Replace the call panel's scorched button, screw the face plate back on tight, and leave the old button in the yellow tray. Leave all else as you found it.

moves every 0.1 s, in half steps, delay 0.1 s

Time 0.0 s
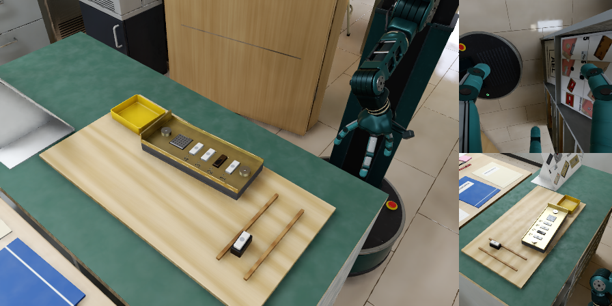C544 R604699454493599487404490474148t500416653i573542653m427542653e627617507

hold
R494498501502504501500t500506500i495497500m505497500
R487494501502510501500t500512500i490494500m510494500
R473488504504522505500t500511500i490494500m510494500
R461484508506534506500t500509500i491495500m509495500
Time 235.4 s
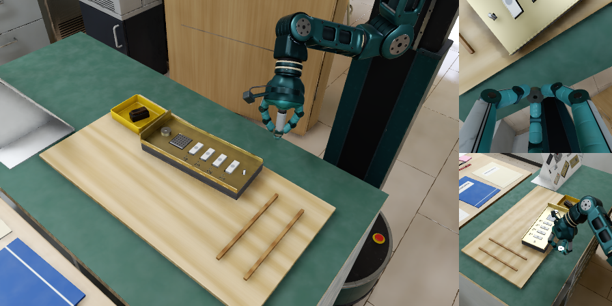C544 R537663437500600500516500599021t500482652i516509652m484509652e602617474

R496500495i488493494
R490500486t500511495m512492493
R477500473m513492493
R462498456i488492494m513492493
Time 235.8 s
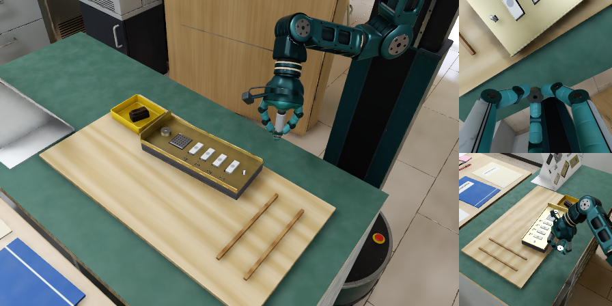C544 R536663436500600500516500599021t500482652i516509652m484509652e601617473

R449498437m513492493
R438498424500502500500
R436498423
R443496430
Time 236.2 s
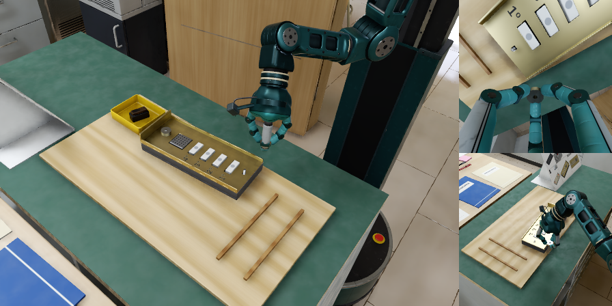C544 R524663422500600501517499599020t500482652i516509652m484509652e584615465

R456496447
R470496463
R485498480
hold
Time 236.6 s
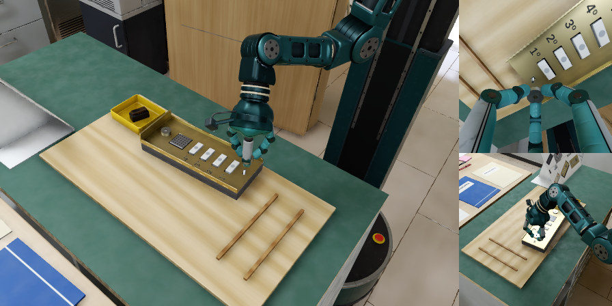C544 R516662412500600501517499599020t500482652i516509652m484509652e576612460

hold
R500500500
hold
hold
Ri488492493m512491493
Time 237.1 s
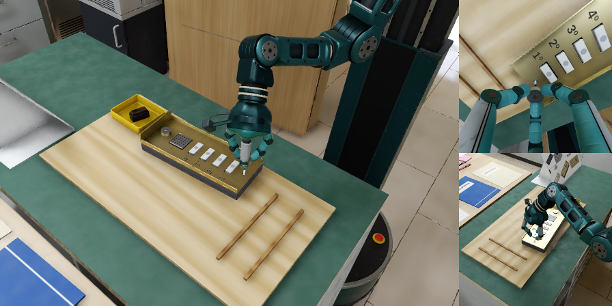C544 R516662411500600500517500599020t500482652i516509652m484509652e576612460

R502504501i488492493m512491493
R502510501i488492494m512491493
R502518501i488492494m512491493
R500526500i488492494m512491493
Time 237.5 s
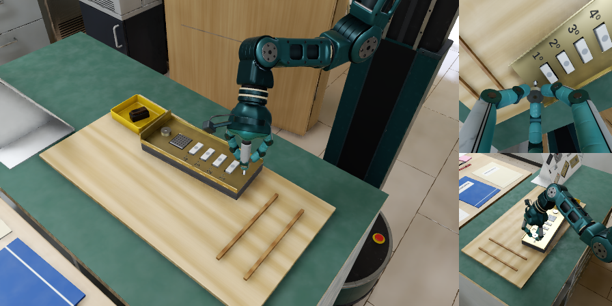C544 R516664411500600500517500599020t500482652i516509652m484509652e577612460

R500528500i488492494m512491493
R500522500i488492494m512491493
R500516500i488492494m512491493
R500516500i488492494m512491493
